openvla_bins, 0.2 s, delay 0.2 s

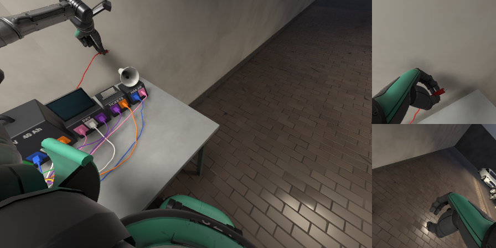R 482 -68 66, 4 59 81, 60 -66 45, 24, tips 15 27 124, 24 66 125, 6 66 125, -10 40 66, -21 39 59. L -408 -355 600, 0 44 90, 73 61 -30, 7, tips 15 -35 125, 24 -57 125, 6 -56 126, -10 -43 56, -22 -42 51. Base. Head 21 46. Camera 452, -5 -60 -80

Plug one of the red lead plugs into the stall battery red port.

128 128 128 128 128 128 63 128 128 128 128 128 128 128 128 128 128 128 128 128 128 128 122 108 89 143 115 137 0 128 128 128 128 128 128 128 128 128 128 128 128 128 128 128 128 128 128 128 128
